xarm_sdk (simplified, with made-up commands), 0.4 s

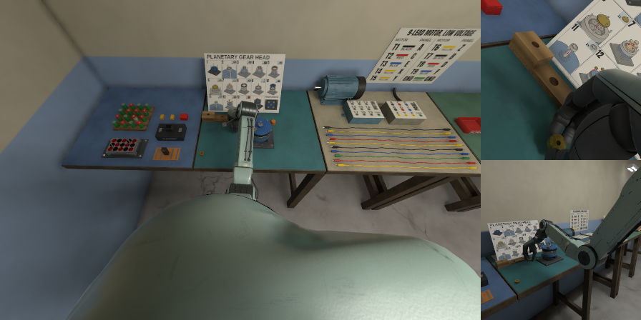R 706 -207 916, 0 -1 -100, 100 -1 0, 15, tips 20 39 148, 31 74 149, 8 74 149, -13 48 74. Base. Camera 94 -22 1652, 48 -17 -86, -33 -94 0
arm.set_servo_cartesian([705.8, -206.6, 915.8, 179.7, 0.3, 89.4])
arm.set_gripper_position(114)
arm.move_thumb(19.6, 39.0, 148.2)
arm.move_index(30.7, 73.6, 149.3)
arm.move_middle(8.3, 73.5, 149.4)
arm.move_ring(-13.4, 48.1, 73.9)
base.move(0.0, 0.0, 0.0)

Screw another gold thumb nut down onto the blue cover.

arm.set_servo_cartesian([690.4, -239.9, 999.2, 179.8, 0.3, 92.6])
arm.set_gripper_position(3)
arm.move_thumb(20.6, 52.0, 144.3)
arm.move_index(29.8, 68.1, 147.6)
arm.move_middle(7.4, 66.5, 147.3)
arm.move_ring(-13.5, 49.9, 68.9)
